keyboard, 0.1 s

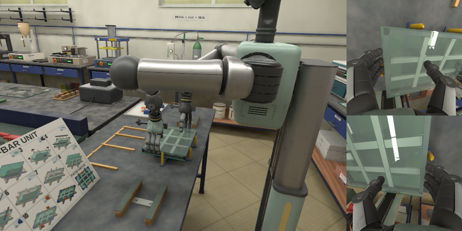R 75 504 1123, -5 97 -24, 27 25 93, 90, tips 0 -55 145, 23 53 146, 0 53 146, -23 53 147. L -60 505 940, 6 97 25, 25 -25 93, 90, tips 0 55 145, 23 -53 146, 0 -53 146, -23 -53 147. Base. Camera 1456, 1 36 93, 100 -3 0

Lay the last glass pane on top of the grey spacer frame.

R> f2 x15 middle 0 1 1 L> f2 x15
